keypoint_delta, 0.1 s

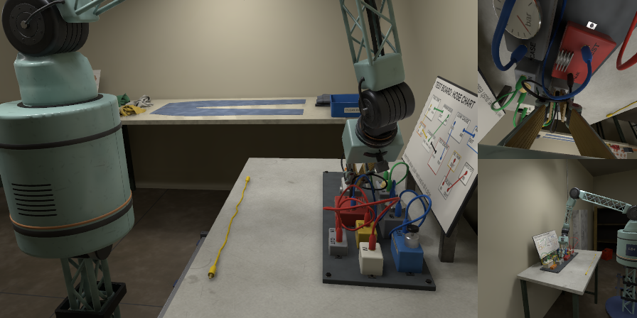R 303 431 1071, 1 76 65, -100 0 2, 12. Base. Camera 501, -2 31 95, 100 5 0

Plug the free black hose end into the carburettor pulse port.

R500503502488502498512502498 B500500500
